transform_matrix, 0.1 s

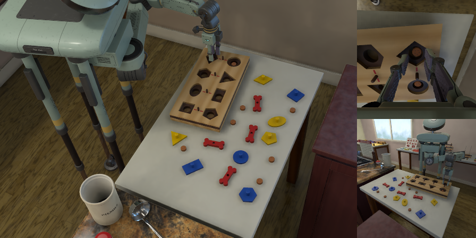R 525 231 67, 2 1 -100, 23 97 2, 35. Base. Camera 850 -1255 1501, -22 59 -78, 97 22 -10
matrix: -0.972 0.234 0.022 0.525 0.234 0.972 0.014 0.231 -0.018 0.019 -1.000 0.067; gripper: 0.035
base: 0.000 0.000 0.000

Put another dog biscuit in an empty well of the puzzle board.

matrix: -0.931 0.345 0.119 0.525 0.354 0.934 0.057 0.235 -0.092 0.095 -0.991 0.071
